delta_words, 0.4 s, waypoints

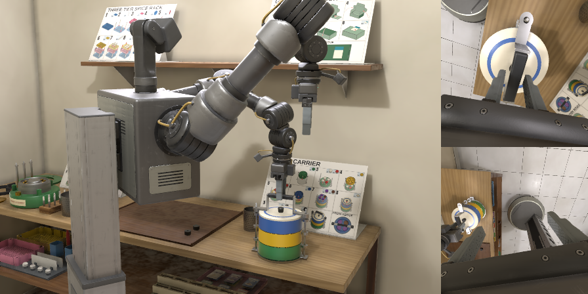R 236 200 1327, 0 100 0, -20 0 -98, 110. L 213 493 1666, 0 100 0, 38 0 92, 32. Camera 715, 0 19 98, 100 0 0

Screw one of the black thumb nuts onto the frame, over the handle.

R right 0 L left 15 up 39 away 2 ccw 11
